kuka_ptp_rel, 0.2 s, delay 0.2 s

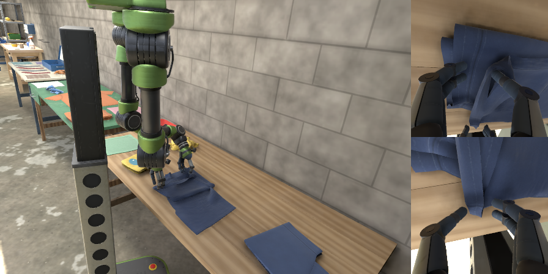R joints -71 1 73 24 -49 133, 184 159 38, 4 -13 -99, 29 -95 14, 44, tips 0 -31 146, 12 30 146, -12 30 147. L joints 24 -10 80 49 -79 73, 377 245 39, 5 -13 -99, 36 -92 14, 44, tips 0 31 145, 12 -30 147, -12 -30 147. Torso joints 833. Base. Camera -70 -1042 850, 36 84 -39, 93 -37 7

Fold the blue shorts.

R: PTP_REL {A1 1.38, A2 -2.30, A3 5.28, A4 1.13, A5 -2.26, A6 -0.81}
R: GRIP(44.6)
L: PTP_REL {A1 -2.83, A2 -1.09, A3 4.53, A4 -1.77, A5 -0.17, A6 4.89}
L: GRIP(44.4)
